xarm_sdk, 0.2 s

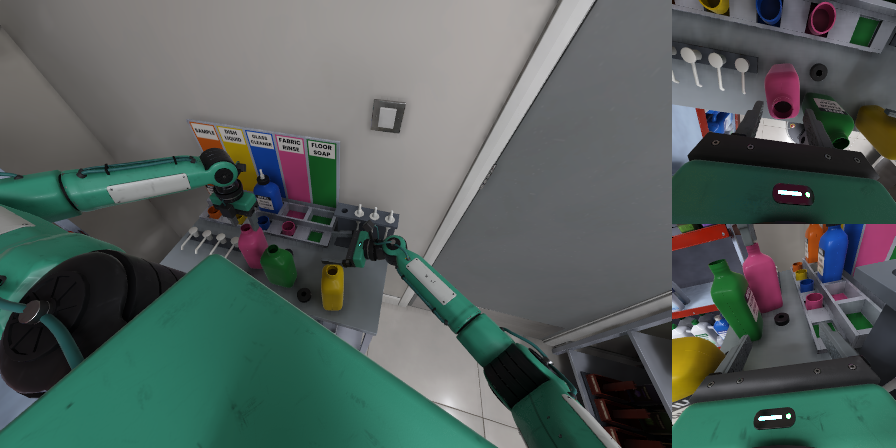R 475 298 106, -28 91 -30, 96 29 0, 100. L 351 527 197, 0 0 -100, 30 -95 0, 60. Base. Camera 119 46 739, 54 35 -76, 55 -84 0
right.set_servo_cartesian([475.3, 297.7, 105.7, -180.0, -72.4, 106.8])
right.set_gripper_position(772)
left.set_servo_cartesian([351.4, 526.6, 196.8, -179.9, -0.1, 17.4])
left.set_gripper_position(460)
base.move(0.0, 0.0, 0.0)

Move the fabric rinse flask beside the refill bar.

right.set_servo_cartesian([475.4, 297.8, 105.8, -180.0, -72.4, 106.7])
left.set_servo_cartesian([350.1, 527.4, 178.5, -179.9, -0.3, 17.2])
